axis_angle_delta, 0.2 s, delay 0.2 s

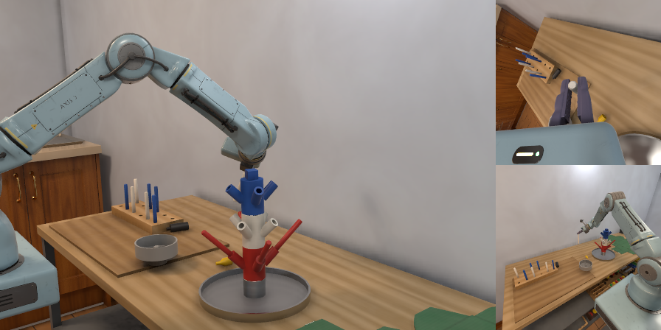R 720 -50 243, 45 70 -56, 63 -69 -36, 10. Base. Camera -105 -1153 521, 58 79 -20, 80 -60 -3

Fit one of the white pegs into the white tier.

position: -0.7 -10.7 1.1; rotation: 0.33 0.41 -0.85 14.9; gripper: 0.0
